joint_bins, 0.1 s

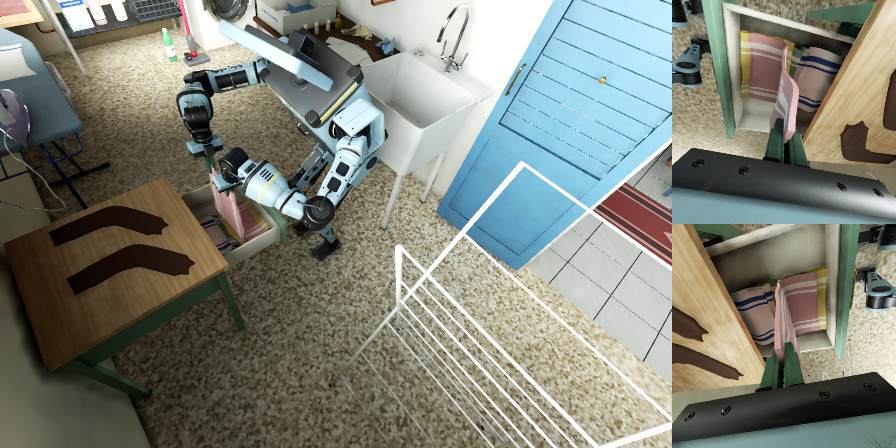R joints 111 27 -72 102 82 -89 -19, 520 -50 862, 8 25 -96, -100 -1 -9, 4. L joints 105 33 -65 105 81 -89 -22, 520 82 856, 9 -31 -95, 100 2 9, 4. Torso joints 312. Base. Camera 787 897 1806, -43 -41 -81, -78 62 10

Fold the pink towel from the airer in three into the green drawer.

128 128 128 128 128 128 128 13 128 128 128 128 128 128 128 7 128 128 128 128
